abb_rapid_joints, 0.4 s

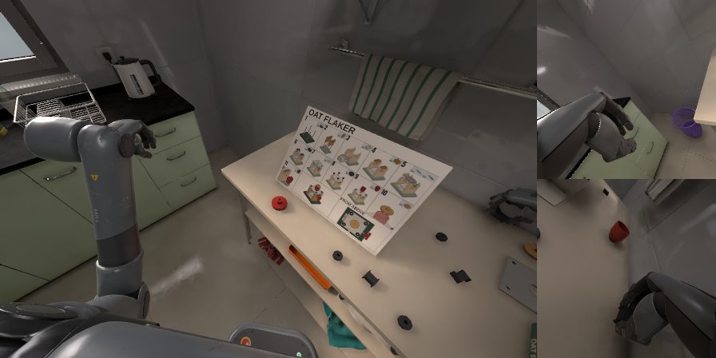R joints 23 67 -3 56 85 -63 -59, 562 -668 49, 8 -19 -98, 89 45 -1, 23, tips 16 26 123, 25 65 125, 6 65 124, -13 41 59. L joints 9 20 22 136 14 -93 8, 499 420 225, 32 10 -94, -91 -24 -34, 14, tips 16 -31 123, 25 -62 124, 6 -62 124, -13 -40 66. Torso joints 603. Base. Camera 130 12 558, 68 11 -73, 16 -99 0
T_ROB_R: MoveAbsJ [22.6,66.7,-2.8,55.9,84.8,-63.4,-59.3], vmax, fine, tool0;
T_ROB_R: g_MoveTo 22.8;
T_ROB_R: Set_thumb [15.7,25.7,123.2];
T_ROB_R: Set_index [25.1,64.8,125.0];
T_ROB_R: Set_middle [5.6,65.2,124.4];
T_ROB_R: Set_ring [-13.3,40.7,59.5];
T_ROB_L: MoveAbsJ [9.4,19.8,21.9,135.9,14.1,-93.2,8.5], vmax, fine, tool0;
T_ROB_L: g_MoveTo 14.1;
T_ROB_L: Set_thumb [16.2,-31.4,123.4];
T_ROB_L: Set_index [24.9,-62.1,124.3];
T_ROB_L: Set_middle [5.6,-62.0,123.9];
T_ROB_L: Set_ring [-13.1,-40.0,66.2];
Set_torso [603.3];
Set_base [0.0,0.0,0.0];

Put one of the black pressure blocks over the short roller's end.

T_ROB_R: MoveAbsJ [7.8,77.2,2.2,73.2,88.7,-68.3,-51.6], vmax, fine, tool0;
T_ROB_R: g_MoveTo 8.2;
T_ROB_R: Set_thumb [21.0,56.3,112.3];
T_ROB_R: Set_index [24.1,46.8,119.1];
T_ROB_R: Set_middle [5.6,50.2,118.4];
T_ROB_R: Set_ring [-13.4,42.3,56.4];
T_ROB_L: MoveAbsJ [9.5,19.8,21.9,135.8,14.1,-93.2,8.5], vmax, fine, tool0;
T_ROB_L: g_MoveTo 14.3;
T_ROB_L: Set_thumb [16.3,-30.6,123.5];
T_ROB_L: Set_index [25.2,-62.1,124.3];
T_ROB_L: Set_middle [5.6,-61.5,123.9];
T_ROB_L: Set_ring [-13.2,-39.9,66.0];
